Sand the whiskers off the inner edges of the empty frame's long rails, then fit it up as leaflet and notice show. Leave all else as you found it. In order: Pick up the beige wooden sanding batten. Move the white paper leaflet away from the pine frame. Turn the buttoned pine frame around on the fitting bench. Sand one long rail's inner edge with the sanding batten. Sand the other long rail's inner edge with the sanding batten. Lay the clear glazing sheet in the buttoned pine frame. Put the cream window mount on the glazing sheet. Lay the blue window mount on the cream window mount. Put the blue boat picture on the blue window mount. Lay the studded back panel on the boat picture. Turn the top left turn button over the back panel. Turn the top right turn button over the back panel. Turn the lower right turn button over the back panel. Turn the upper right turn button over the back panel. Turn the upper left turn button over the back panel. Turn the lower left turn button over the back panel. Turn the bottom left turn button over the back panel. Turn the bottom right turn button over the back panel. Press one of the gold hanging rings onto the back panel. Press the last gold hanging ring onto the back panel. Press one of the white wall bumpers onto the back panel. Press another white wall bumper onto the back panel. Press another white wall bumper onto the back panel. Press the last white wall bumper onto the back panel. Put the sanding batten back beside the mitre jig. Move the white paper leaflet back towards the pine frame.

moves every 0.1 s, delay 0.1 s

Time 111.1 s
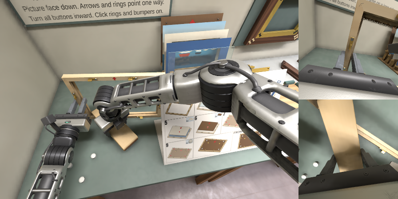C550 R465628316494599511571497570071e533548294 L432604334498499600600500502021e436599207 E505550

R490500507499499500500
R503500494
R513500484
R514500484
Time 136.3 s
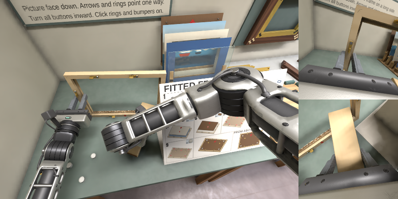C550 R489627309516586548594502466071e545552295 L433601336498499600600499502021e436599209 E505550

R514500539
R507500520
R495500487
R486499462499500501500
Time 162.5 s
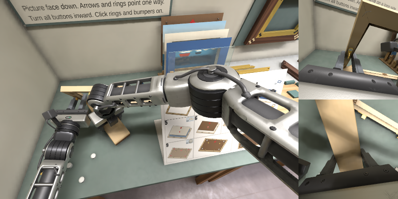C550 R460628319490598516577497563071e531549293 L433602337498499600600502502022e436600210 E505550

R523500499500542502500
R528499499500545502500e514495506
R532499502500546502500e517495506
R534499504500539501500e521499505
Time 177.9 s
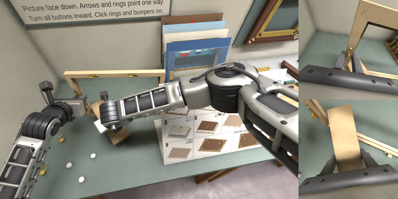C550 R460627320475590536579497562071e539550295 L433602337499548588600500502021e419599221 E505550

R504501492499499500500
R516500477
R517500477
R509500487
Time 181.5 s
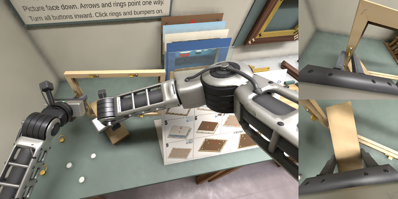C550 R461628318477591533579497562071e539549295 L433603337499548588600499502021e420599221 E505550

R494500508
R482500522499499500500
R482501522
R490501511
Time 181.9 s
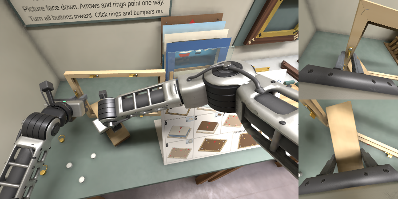C550 R458628321477592532578498562071e536549295 L433603337499548588600499502021e420599221 E505550

R505501492
R517500477499499500500
R518500477
R509500488
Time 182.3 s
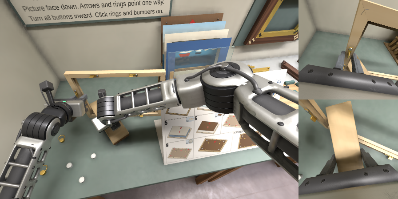C550 R462628317478592532579498562071e541548296 L433603337499548588600499502021e420599221 E505550

R494500507
R482501522
R482501521
R490501511500501500500
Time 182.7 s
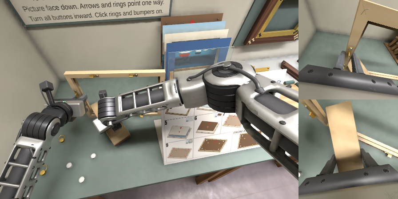C550 R459628320478592531578498562071e538549295 L433603337499548588600499502021e420599221 E505550

R501502503500507501500
R511502499500516501500
R520502498499526501500
R524501498499531501500e505499502
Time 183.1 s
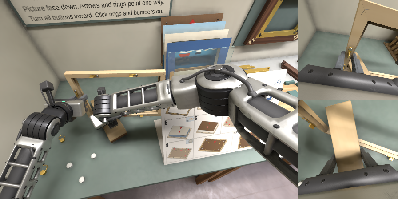C550 R459628322481592535585498553071e536550294 L433603337499548588600499502021e420599221 E505550

R523501498499528501500
R518501499499521501500
R510501500499512500500
hold
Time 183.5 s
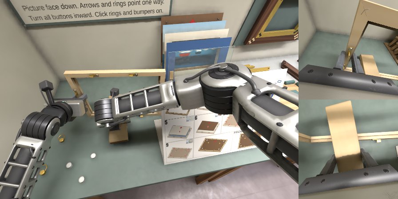C550 R468627321494592539599500517071e538549295 L433602337499548588600499502021e420599222 E505550

hold
R502499495
R504496489498499500500
R507492480497497500500
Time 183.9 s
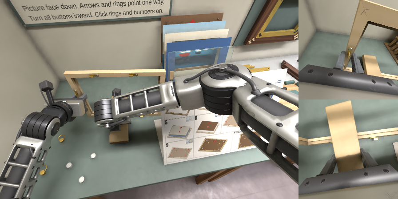C550 R469627320496592539599499513071e538550295 L433602337499548588600499502021e420599221 E505550

R511489470497496500500
R519489459499496500500
R526490452500495500500
R531492448500494500500
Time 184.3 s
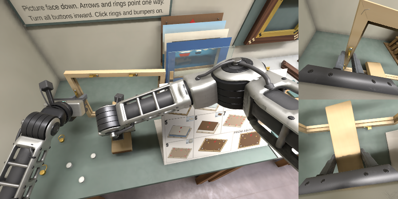C550 R475623305493593536598500519071e547547297 L433602337499548588600499502021e420599221 E505550

R530493450500494500500e518496502
R519496467500495500500e509496501
R507500485499497499500 L500502500
R501511495 L500498502499500500500
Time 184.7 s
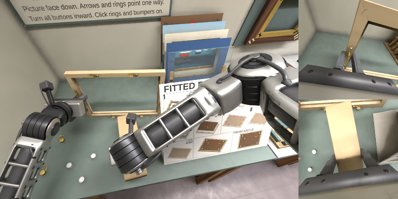C550 R485621288490593535597500526071e552546298 L433603337499548588600499502021e420599221 E505550

R498520498 L500493504497500500500
R498522499 L499488509493500499500
R500520499 L497487513488500498500
R500515500 L495493518480500498500
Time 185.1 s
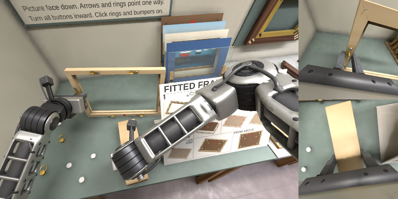C550 R485628287491594534596500527071e551550297 L433600338499553585600500502021e418599227 E505550

R500510500 L493501521474499498500
R500505500 L491506521472499498500
R500502500500500500520 L491511519472499498500
L491515516473499498500
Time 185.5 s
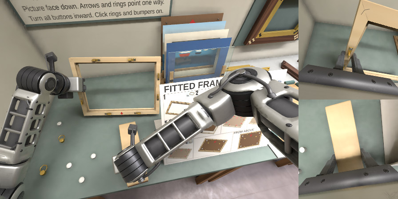C550 R485633287491593535596500527071e551553296 L430600347499579561600500502021e414595254 E505550

R500500500500500500512 L491519514474499497500
R500497500501500501500 L492521512475499497500
R500493500503500501500 L493521509478499498500
R500486501506500502500 L494521506483499498500
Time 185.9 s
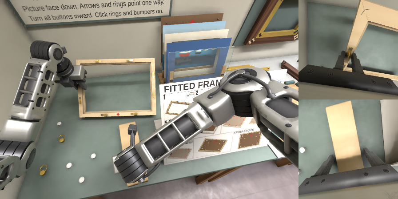C550 R485632287490593536596500527092e551553296 L426610354500598520600499504021e417583278 E505550

R500480500508500502503e497490503 L495521504487499498500
R500477500509500502500e494488503 L496521503491499498500
R500477501510500503500 L497521504494500499500
R500481501508500502500 L498521505
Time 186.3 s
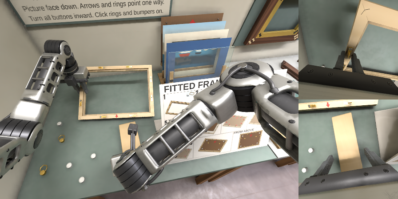C550 R485624287488589545596500527095e550549297 L423618355501600503600499505021e419580284 E505550

R500488500505500501500 L499520507
R500494500 L499521507501500500500
R500498500 L500519507
L500517505
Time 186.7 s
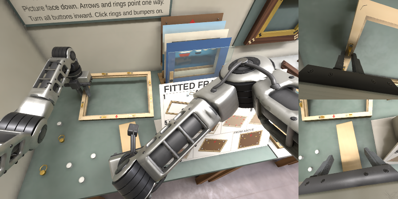C550 R485619287486584552596500527095e549547297 L423626358501600499600499506022e421578287 E505550

L500515504
L500512503
L500509503
hold
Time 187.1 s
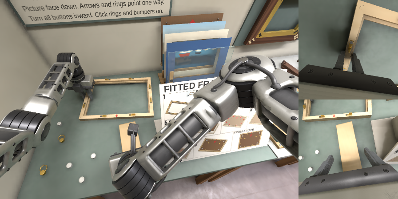C550 R485618287486584552596500527095e549547297 L423633359502600499600498505022e423578288 E505550

L500502502502500501524
hold
hold
hold
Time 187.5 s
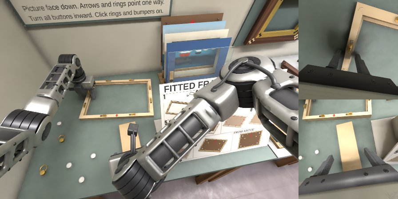C550 R485619287486584552596500527095e549547297 L423634360501600500600499505046e423578288 E505550

L499499499
L499495500
L500489500500500500503
L500480500
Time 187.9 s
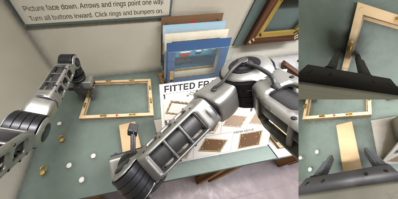C550 R485619287486584552596500527095e549547297 L423633360501600500600499505046e423578287 E505550

L500474500
L500476500
L500483500
L500492500
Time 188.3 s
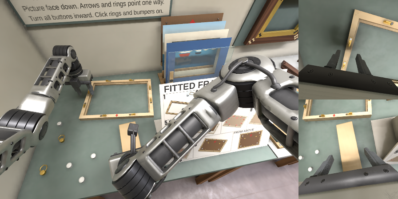C550 R485619287486584552596500527095e549547297 L423624360501600501600499505049e421577288 E505550

L500497500
hold
hold
R502491503498499499494 L510499501504502497500
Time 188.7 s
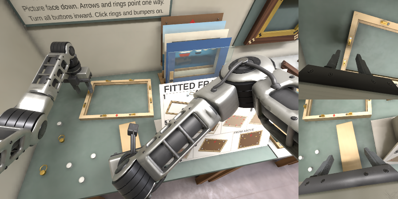C550 R485619287486584552596500527095e549547297 L423621360501600501600499505049e421577288 E505550

R506480507494498498477 L524497502510505495500
R511464512489496497500 L542493503518509491500
R514450516485494495482 L557489504524513488500
R516442518483493494500e538452500 L566487505527515486500
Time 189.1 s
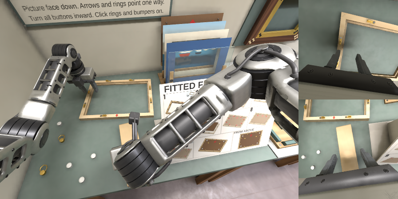C550 R488607291487590541595500531058e560535299 L436619361512597519599489494049e423586279 E505550

R516440518482493494482 L569485504528515485500
R517440517481493495500 L568484502529515485500
R519442515482493496490 L566484499528515485500
R524449511485492500500 L559485490523514485500
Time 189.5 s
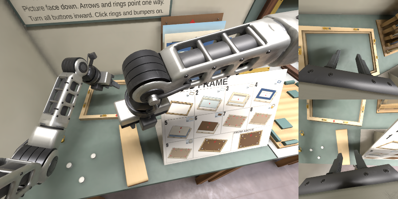C550 R495584298491598518592501540036e571522298 L462614362536580548592478469049e428594269 E505550

R530457506488491505500 L549486479518513484500
R538467499491491513500 L538488465513512484500
R543475494494491519500 L529489454508511484500
R548480490496491523500 L523490446504511484500e497509455
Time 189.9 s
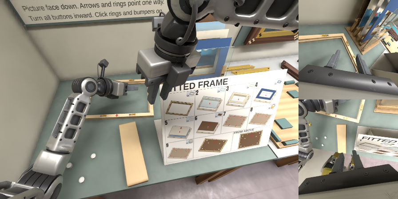C550 R510563301477597497584521551026e596521287 L485607350564551557576469443049e431602250 E505550

R550482489498491525497 L520491443502511484500e497506454
R551482488498491526500 L519491442502511484500e496502453
R551481487497490525500 L518491442502511485500e495498454
R551480488497490525500 L518491442502511485500e497495454
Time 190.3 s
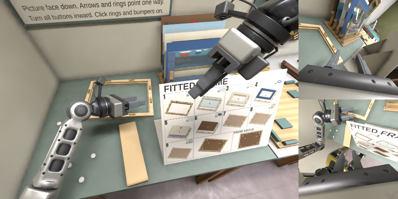C550 R531555296444582489562551559023e621531260 L493603326582532547557456431049e430603230 E505550

R552480488498491526500 L518491441501511484500e499493455
R553480488498491526500 L518490441501511484500e501491456
R551480488498491525500 L516490444502511485500e503489460
R541483491498492521500 L513492456502508488500e503490469
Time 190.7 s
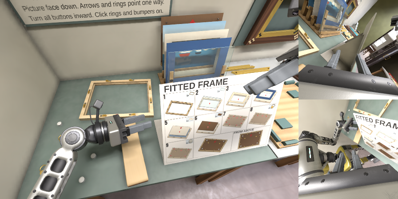C550 R553546290419555478531570564023e629533238 L501598300594510533534447422049e430599211 E505550

R529489494498494514500 L509495469501506491500e503493479
R515495497499496507500 L504498484
L501499495
hold
